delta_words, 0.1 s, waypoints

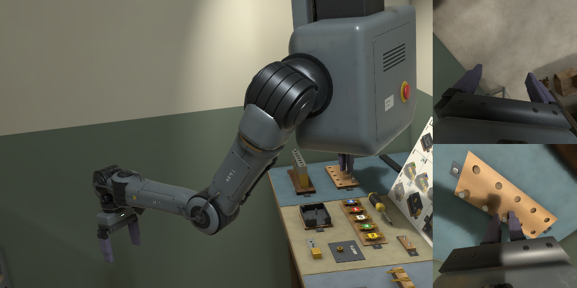R 408 740 1901, 0 100 0, -72 0 70, 20. L -349 683 1333, 0 100 0, -59 0 -81, 94. Camera 777, -4 29 96, 99 12 0

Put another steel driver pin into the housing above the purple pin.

R right 1 down 1 close 20 L away 1 tipaway 0
